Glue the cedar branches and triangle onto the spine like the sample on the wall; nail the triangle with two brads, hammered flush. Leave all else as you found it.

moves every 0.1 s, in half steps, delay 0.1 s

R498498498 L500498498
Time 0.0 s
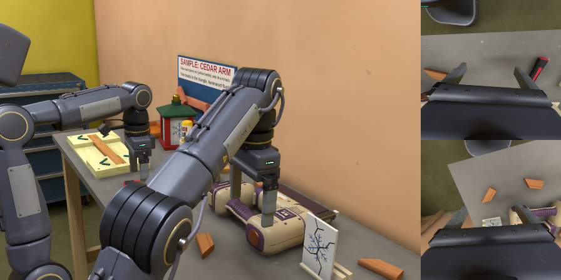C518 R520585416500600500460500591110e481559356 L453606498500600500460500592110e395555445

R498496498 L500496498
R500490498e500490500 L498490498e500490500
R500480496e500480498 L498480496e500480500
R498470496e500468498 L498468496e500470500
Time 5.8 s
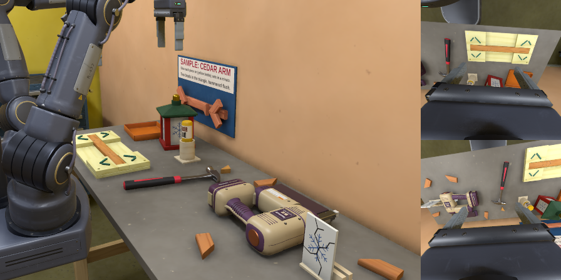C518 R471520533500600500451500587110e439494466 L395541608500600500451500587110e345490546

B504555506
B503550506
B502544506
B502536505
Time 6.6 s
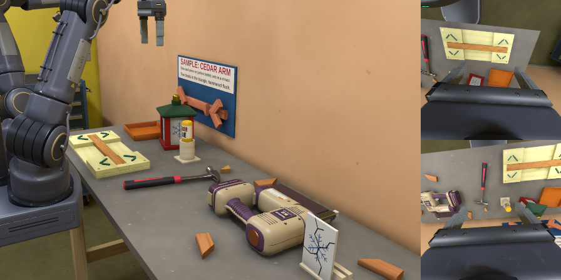C518 R455520565500600500448500586110e424494500 L377541638500600500448500586110e327490578

hold
hold
hold
hold
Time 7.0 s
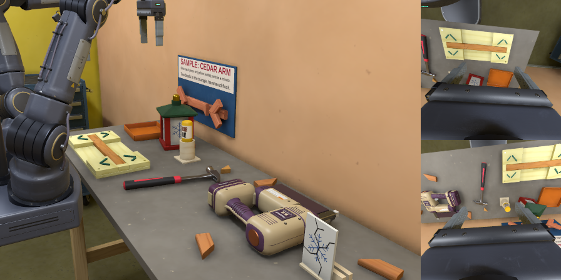C518 R454520565500600500448500586110e423494501 L377541638500600500448500586110e326490579

hold
hold
hold
L510502494500500500460
L522508490500500500460
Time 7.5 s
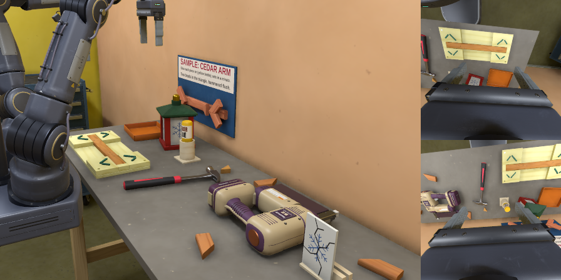C518 R454520566500600500448500586110e423494502 L377541638500600500448500586110e326490579

L546518485500500500460
L564526479
L584534475500500500460
L596538473500500500472
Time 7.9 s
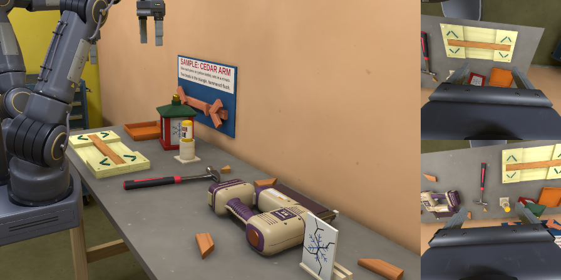C518 R454520566500600500448500586110e423494502 L386544636500600500448500586090e329490582

L600540471
L602542470
L602542470
L602542472
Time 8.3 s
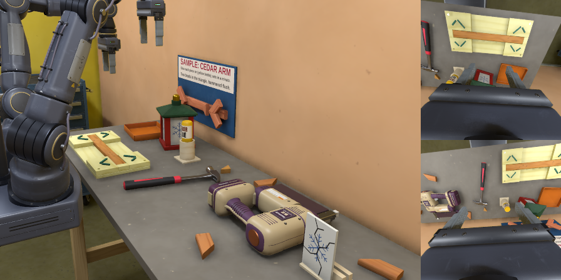C518 R454520566500600500448500586110e423494502 L406553631499600499448500586070e340491590

L602540472
L600540469
L600540471502500498500
L600542471
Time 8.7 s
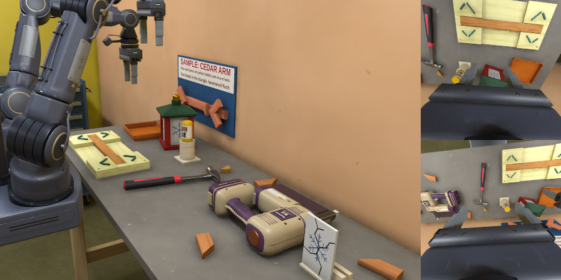C518 R454520566500600500448500586110e423494502 L427562626499600499448500585062e355495597

L600542471
L602542470
L602540472
L600540471
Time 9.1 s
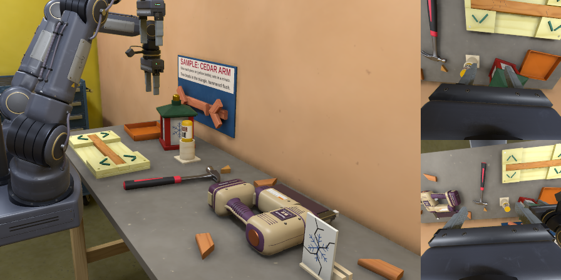C518 R454520566500600500448500586110e423494502 L449571620500600500448500586062e374501600

L600542471
L596542473
L586544477
L566542481
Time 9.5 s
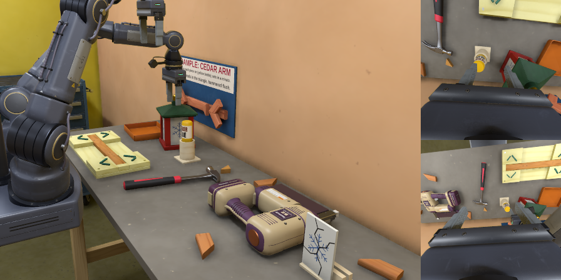C518 R454520566500600500448500586110e423494501 L470580615500600500448500586062e393512599

L536536489
L512528494
L498516500
hold
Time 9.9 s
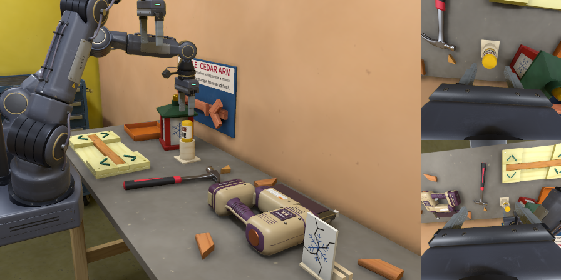C518 R454520566500600500448500586110e423494501 L479588613500600500448500586062e403520597

L498498500
hold
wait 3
L496496496
hold
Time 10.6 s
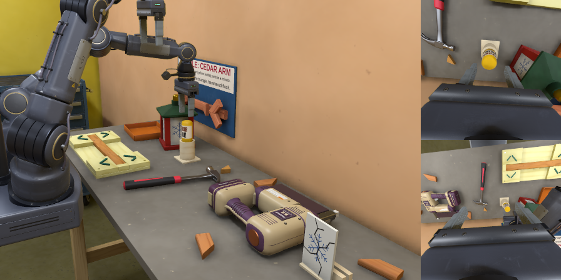C518 R454520566500600500448500586110e423494501 L479588613500600500448500586062e402520597

hold
hold
R504508500500498500460 L498512498
R512520500502498498460 L500526498
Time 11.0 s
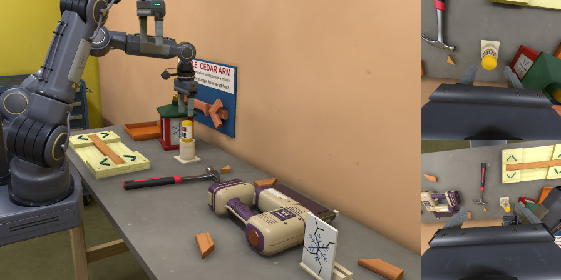C518 R454520566500600500448500586110e423494501 L479588612500600500448500586062e402520597

R528540504502494498460 L500548496
R540556507504492498500 L500560494
R552576511504490498460 L500570494
R558582511504488496460 L500568494
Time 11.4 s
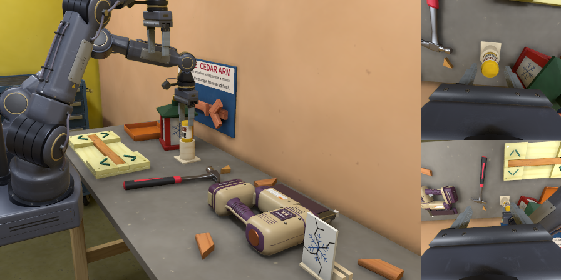C518 R461530567501600502444499583081e425494500 L479599612500600500448500586062e403522598

R564590511504486494472 L500554494
R566592513506486494500 L498538496500500500474
R564588513506488496500 L498516498
R562588513506488496500
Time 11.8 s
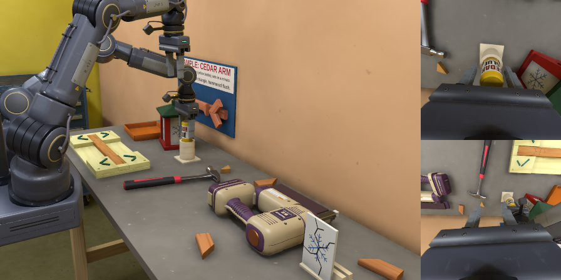C518 R474548570503600505437498578045e430496500 L479609611500600500448500586062e406525599

R564592513506488494500
R564590513506488494500
R562588511504488494500
R564590513504486494500
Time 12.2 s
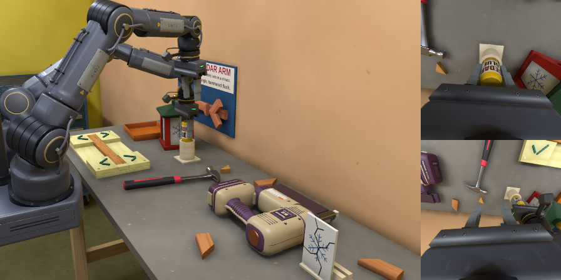C518 R488567573506599509430498572045e438502503 L479609611500600500448500585040e406526599

R564590513504486494500
R564590513506488494500
R562588513506488494500
R564590513506488494500
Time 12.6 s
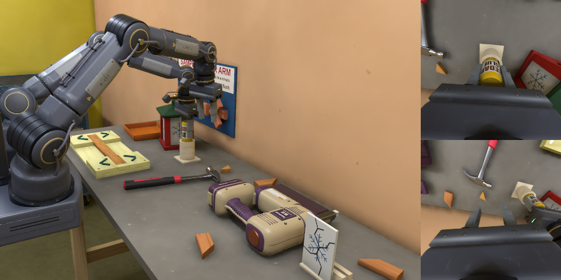C518 R501586576508599512424498565045e447510508 L479609611500600500448500586040e406526599

R564590513504486494500
R562588511504488494500
R552580511504490496500
R540572507504492496500
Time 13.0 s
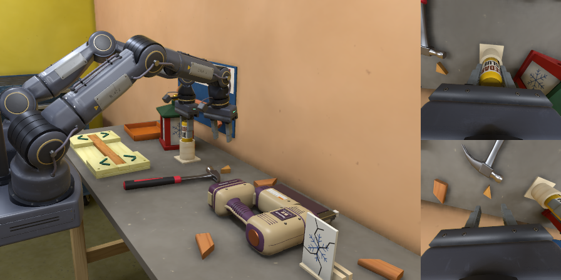C518 R514605579510598516418499558045e456524513 L479609611500600500448500586040e406525599

R520552502 L498488498
R506534500 L498476498
R498516500 L498450498
L496430498
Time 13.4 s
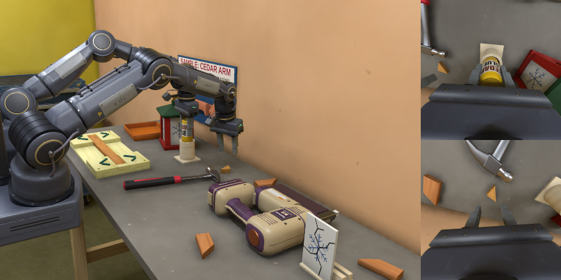C518 R519615580511598518417500555045e461532515 L479606611500600500448500586040e405525599

R498498498 L482414498
L462412497500502500500e458456503
L430444495e436446513
L404480495500504500500
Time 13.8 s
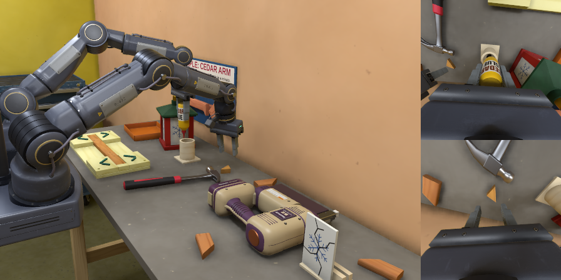C518 R519616580511598518417500555045e461532515 L474590611500600500449500586040e399517598

L390504494500504500500
L390512492500504500500
L392516492500504502500
L392516492500504502500
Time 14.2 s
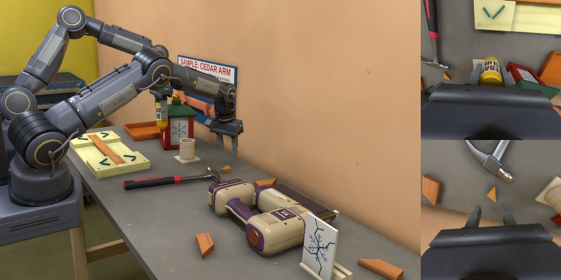C518 R519615580511598518417500555045e461533515 L453591609501600500451500587040e381505600

L392516492500504500500
L392514490500504500500
L388514492500504502500
L390514492498504502500
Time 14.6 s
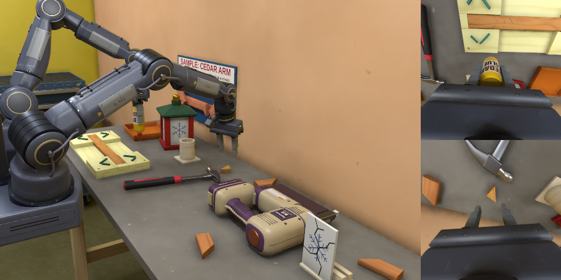C518 R519616580511598518417500555045e461533515 L431595608501600501454500589040e365497599

L394518492498504500500
L402520493500504500500
L430528493
L464536495500502502500
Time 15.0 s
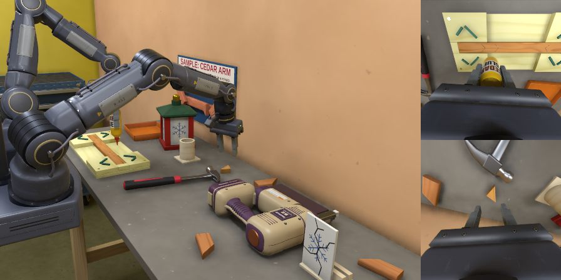C518 R518615580511598518417500555045e461533515 L410599607501600500456500590040e349493595

L486538498
L494526498
L492512496
L488502492
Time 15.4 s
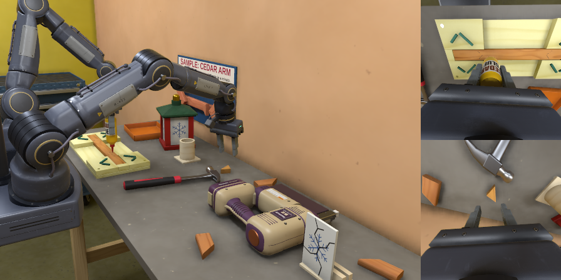C518 R519616580511598517417500555045e461533516 L407606606500600500457500590040e350494596

L486498490
L484496488
L484498488
L486496490
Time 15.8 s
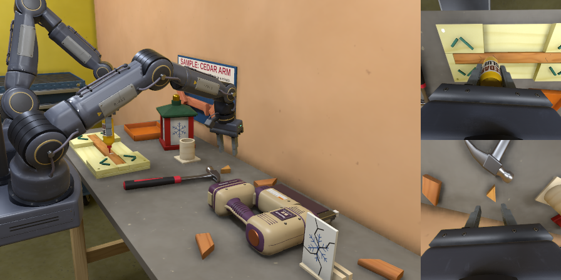C518 R519616580511598518417500555045e461533515 L404606605500600500457500590040e349493595

L492486494
L494474500
L490462516
L479456538
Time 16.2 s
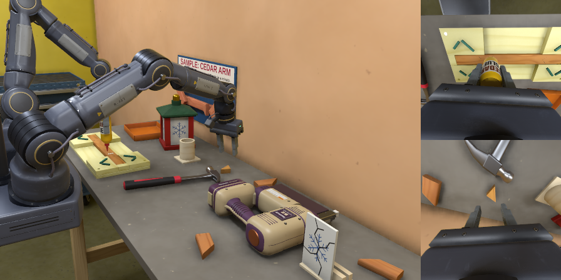C518 R519616580511598518417500555045e461533515 L402603604500600500457500590040e346492593

L465462567
L455476587
L449486597
L448486601
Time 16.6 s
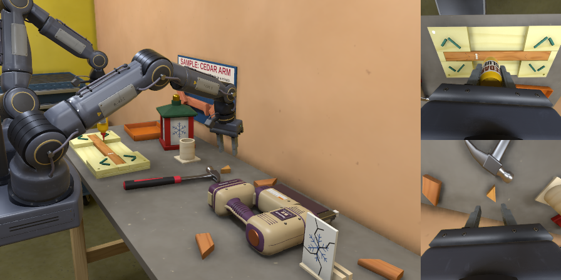C518 R518615580511598518417500555045e461533515 L395597619500600499457501590040e339491590

L448486601
L449486599
L449486599
L451486597
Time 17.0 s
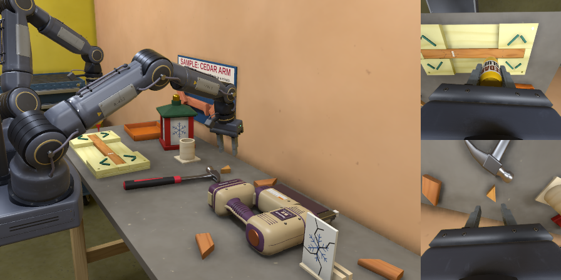C518 R518616580511598518417500555045e461533515 L384594640500600499457500590040e339492592

L455486587
L461488575
L471490554
L482494532
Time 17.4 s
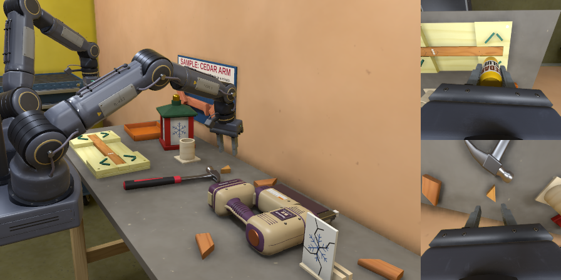C518 R518616580511598518417500555045e461533515 L376592658500600500457500590040e341495598

L492496514
L498496502
hold
hold
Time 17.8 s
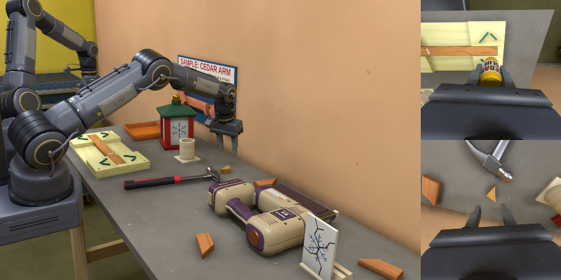C518 R518616580511598517417500555045e461533515 L374592661500600500457500590040e342496600

L500498496
hold
R498498496 L500498496
R498496494 L502498496
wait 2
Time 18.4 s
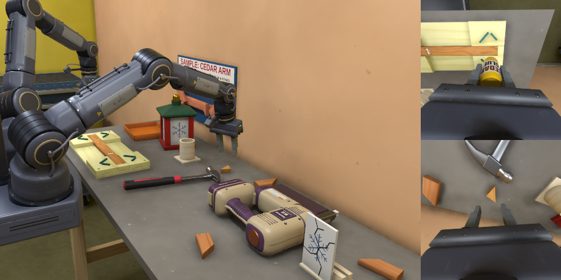C518 R518615580511598517417500555045e461532515 L374592661500600500457500590040e342496600

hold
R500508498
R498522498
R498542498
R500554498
